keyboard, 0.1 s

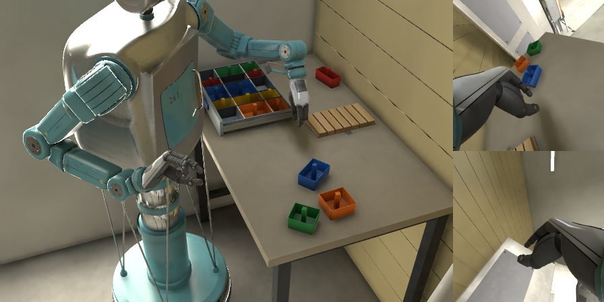R -94 815 929, 92 11 -38, 10 -99 -4, 11, tips 15 28 125, 15 65 126, 6 43 74. L 200 988 1386, -1 100 0, -28 -1 96, 11, tips 15 -28 125, 15 -66 126, 6 -43 74. Base. Camera 1107, -2 62 78, 100 3 0

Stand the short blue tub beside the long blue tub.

L> d4 s19 i1 e7
